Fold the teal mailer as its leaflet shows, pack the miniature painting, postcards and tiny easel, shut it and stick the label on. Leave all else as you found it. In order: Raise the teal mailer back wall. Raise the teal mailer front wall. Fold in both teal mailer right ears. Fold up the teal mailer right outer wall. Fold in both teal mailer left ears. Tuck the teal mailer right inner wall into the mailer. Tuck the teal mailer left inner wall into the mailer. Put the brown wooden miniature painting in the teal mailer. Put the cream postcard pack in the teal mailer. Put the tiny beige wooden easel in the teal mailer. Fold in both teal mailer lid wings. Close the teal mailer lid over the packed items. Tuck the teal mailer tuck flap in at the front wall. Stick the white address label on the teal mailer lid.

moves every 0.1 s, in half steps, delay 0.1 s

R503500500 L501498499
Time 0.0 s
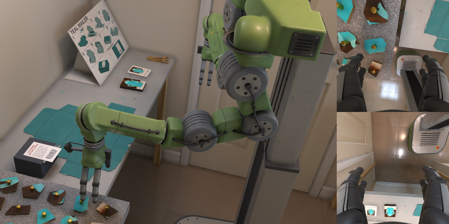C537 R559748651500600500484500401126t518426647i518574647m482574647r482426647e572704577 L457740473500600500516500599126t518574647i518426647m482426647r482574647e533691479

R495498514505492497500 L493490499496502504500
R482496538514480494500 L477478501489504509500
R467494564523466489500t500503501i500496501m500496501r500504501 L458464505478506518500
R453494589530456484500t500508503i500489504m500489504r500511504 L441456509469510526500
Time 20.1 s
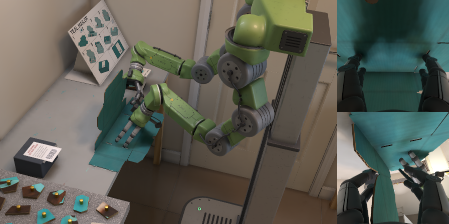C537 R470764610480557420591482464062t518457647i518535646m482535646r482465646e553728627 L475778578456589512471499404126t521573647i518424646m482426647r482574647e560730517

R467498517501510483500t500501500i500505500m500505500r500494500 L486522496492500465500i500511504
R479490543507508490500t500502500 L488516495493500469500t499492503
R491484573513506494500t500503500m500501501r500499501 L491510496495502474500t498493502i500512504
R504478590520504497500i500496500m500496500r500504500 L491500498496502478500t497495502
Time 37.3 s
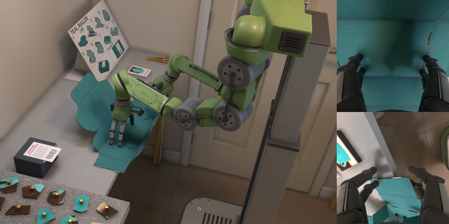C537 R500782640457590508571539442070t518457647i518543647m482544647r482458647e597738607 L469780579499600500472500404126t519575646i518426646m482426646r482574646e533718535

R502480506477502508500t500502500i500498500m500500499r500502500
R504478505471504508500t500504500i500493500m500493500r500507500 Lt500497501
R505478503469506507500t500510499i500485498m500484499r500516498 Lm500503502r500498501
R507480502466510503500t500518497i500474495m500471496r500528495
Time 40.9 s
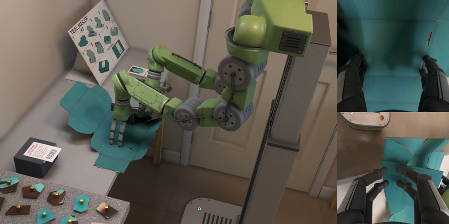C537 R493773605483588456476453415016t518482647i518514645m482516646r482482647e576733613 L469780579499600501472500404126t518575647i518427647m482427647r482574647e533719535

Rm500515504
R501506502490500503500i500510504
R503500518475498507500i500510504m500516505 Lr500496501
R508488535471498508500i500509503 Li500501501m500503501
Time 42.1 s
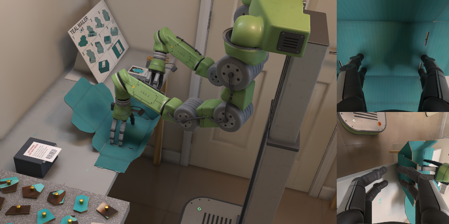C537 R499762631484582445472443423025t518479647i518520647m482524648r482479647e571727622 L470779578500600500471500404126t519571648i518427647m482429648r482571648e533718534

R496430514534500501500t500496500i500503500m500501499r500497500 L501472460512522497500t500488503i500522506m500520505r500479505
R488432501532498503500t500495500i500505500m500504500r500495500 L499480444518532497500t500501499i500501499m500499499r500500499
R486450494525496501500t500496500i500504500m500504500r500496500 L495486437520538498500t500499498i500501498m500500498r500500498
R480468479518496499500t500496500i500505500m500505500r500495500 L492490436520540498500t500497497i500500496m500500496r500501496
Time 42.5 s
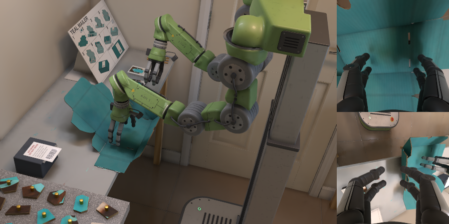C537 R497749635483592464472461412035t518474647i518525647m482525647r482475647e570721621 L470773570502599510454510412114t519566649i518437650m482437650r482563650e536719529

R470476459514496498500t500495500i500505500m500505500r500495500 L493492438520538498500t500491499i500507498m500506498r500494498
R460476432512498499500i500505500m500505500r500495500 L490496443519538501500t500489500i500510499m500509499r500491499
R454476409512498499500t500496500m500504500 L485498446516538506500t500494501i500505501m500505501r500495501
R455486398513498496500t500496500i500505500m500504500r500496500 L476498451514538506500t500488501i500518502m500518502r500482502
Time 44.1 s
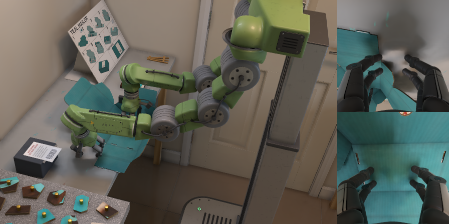C537 R477780589500600500472500404092t518445647i518553647m482554647r482446647e553726603 L441778548511592538402503521042t519529647i518471647m482471647r482528647e511717518

R507522502t500483500i500521499m500519499r500480499 L530500512508514506500t500494500i500505500m500506500r500495500
R507524502t500488500i500525498m500515500r500477498 L544500500516506500500i500505500m500505500r500495500
Rt500493500i500514498r500477496 L558498492527502492500t500497499i500503499m500505499r500496499
Rt500496500i500504499m500503500r500484495 L562496497536500488500t500490497i500511497m500514496r500486496
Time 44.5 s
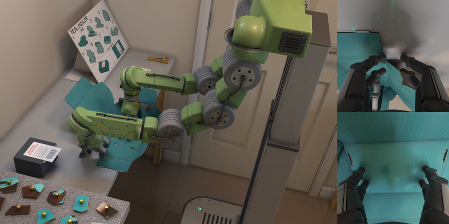C537 R477780589499600501473500404126t518428647i518575646m482573647r482426647e553726602 L448777549513588545404499528029t519523647i518479646m482477647r482524647e516720517

L555496510538500487500t500499500i500499501m500501500r500497500
Rt500497499r500501501 L542496526532500489500
Ri500501500r500507503 L534498538523500492500i500495502
Ri500499500m500502499r500509503 L522498548513500496500r500502501
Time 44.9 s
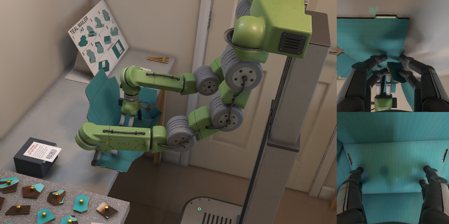C537 R477780588499600500472500404126t518426647i518576646m482573647r482418644e553726603 L459776552519573565404500528026t519521646i518479646m482480646r482521646e523723514

Rt501499499r500506502 L513498553m500499500r500501501
Rt500501500m500502499r500505501 L505498557
Rt500502501i500499501r500505502 L499500550r500501500
Ri500498501r500505502 L497498528
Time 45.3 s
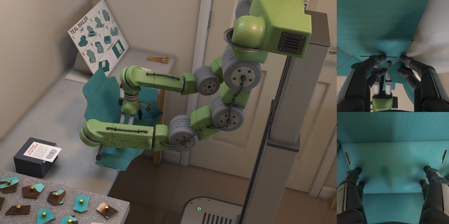C537 R477781589499600500471499404126t519424645i518576646m482573647r482423645e553726603 L461776562519571568404500527028t519522647i518478647m482477647r482517645e526725516

Rt499503501m500503499r500505502 L504498505r500509503
Rt499504502m500504499r500506503 L506496476496502501500r500512504
Rt499505502r500507503 L502494448494502502500r500511504
Rt499506503i500498501m500504499r500508503 L494494433494500502500r500507502
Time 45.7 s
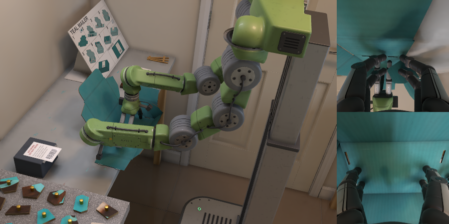C537 R477781590499600499471499404126t519423645i518575646m482573647r482423645e553726603 L461776560519572567404500528028t519522647i518478647m482478647r482523647e526725516

Rr500508503 L486496435494500500500r500501501
Rt498506502 L487498454494500500500r500497499
Rt498506502 L494498479r500496499
Ri500497501r500508503
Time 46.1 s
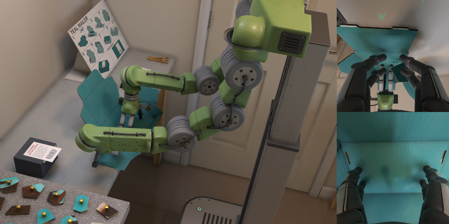C537 R477781590499600500471500404126t519424646i518575646m482574647r482425646e553726603 L459775548519574565404500528028t519522647i518478647m482478647r482525648e524723512

Rt498507503 Lr500498499
Ri500496502
Rr500508503
Rt498507503i500495502
Rt499508503r500509504 L499502502
hold
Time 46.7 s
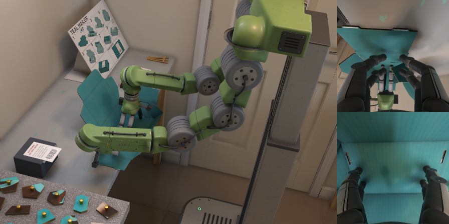C537 R477781590499600500471500404126t518424646i518575646m482574647r482425646e553726603 L459775548519574564404500528028t519522647i518478647m482478647r482522646e524723512

Ri500495502
Rt499508503r500509503
Rt499508503i500494502
Rt499509503 L505500495
L527500478494502502500
L551500461490502503500
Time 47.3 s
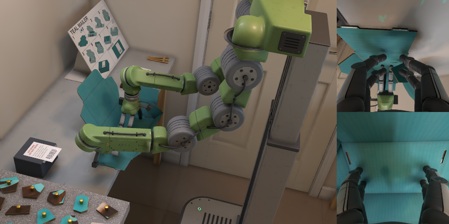C537 R477781590499600500471500404126t518425647i518575646m482574647r482426647e553726603 L460775548519575564404500528028t519522647i518478647m482478647r482522646e526724512

L571498449489502505500
Ri500493503 L580500444485504504500
L581502448483504505500
Rm500502499 L574504461485502504500t500501500i500499500m500499500r500501500
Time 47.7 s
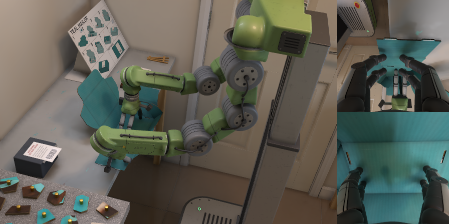C537 R477781590499600500471500404126t518425647i518575646m482574647r482426647e553726603 L473775538517581557404499529028t519522647i518478647m482478647r482522646e539726512

Rt499509503i500492503 L560508485486502502500
Rt499510503 L543512511488502501500
Rt499509502r500509502 L523510531
L505506540m500501500
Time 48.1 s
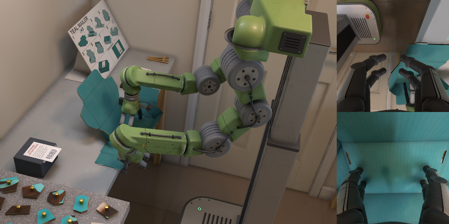C537 R477781590499600501471500404126t518425647i518575646m482574646r482426647e553726603 L486777534514587548405499530030t519523647i518477647m482477647r482523646e553728513

Rt499509502i500491503m500501499 L485504535503500497500
L464500529510500497500t500499500i500502500m500502500r500499500
Rt499509503r500508503 L449496527517500495500i500501500m500501500
Ri500491503 L445498528523500494500t500503501
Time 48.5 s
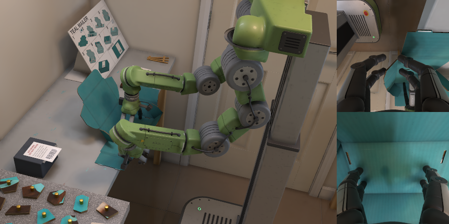C537 R477781589499600500471500404126t518426646i518575646m482574646r482427646e553726603 L484777541516586549405500530026t519519646i518477647m482477647r482523646e551728514

L457496533525500493500m500501499
L474496540525500493500m500502499
Rt500509503r500508503 L490498546519498495500
Rm500502500 L505500548512498497500
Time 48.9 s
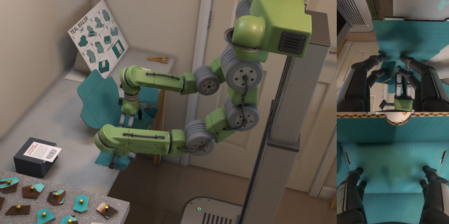C537 R477781589500600500471500404126t518426646i518574646m482574646r482426646e553726603 L475776550521573565405500531028t519522647i518478647m482478646r482522646e538727513

Ri500491503 L515500546m500501500
Rr500507503 L522500542
Rt500509504m500501500 L524498535
Rr500507503 L526500528
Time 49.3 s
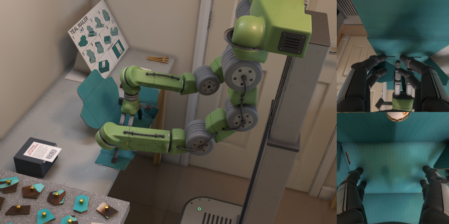C537 R477781589499600500471500404126t518426646i518574646m482574646r482426647e553726603 L478776560521571567405500530028t519522647i518478647m482479646r482522646e542728515

L512500513
L495500495500500500500
L475498472498500501500m500499501r500503501
Rt501508503 L466496451496500501500m500498501
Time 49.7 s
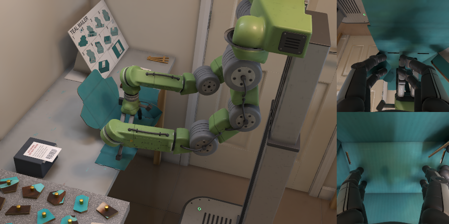C537 R477780589499600500471500404126t518426647i518574646m482574647r482427647e553726603 L480776562521571567405500530028t519522647i518478647m482479646r482520646e543728516

Ri500492504 L469494440494500502500
Rr500506502 L475494441492500502500t500502500i500498500m500497500r500502500
R506518500t500507502 L480496458r500502500
R504518499 L480498479t500503500i500497500m500497500r500503500
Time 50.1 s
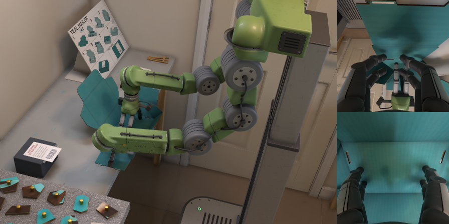C537 R477780589500600500472500404126t519427647i518574647m482574647r482427647e553726603 L473775550520573565405500530029t519523647i518478647m482478647r482522646e537726513

R498518501 L475498492t500507500i500492500m500493500r500508500
R492518500i500492502r500505502 L471498500t500503500i500497500m500497500r500503500
R486518502500498500500t499506502 L471500502t500506500i500493500m500493500r500507500
R484518502 L474500503t500502500i500497500m500497500r500503500
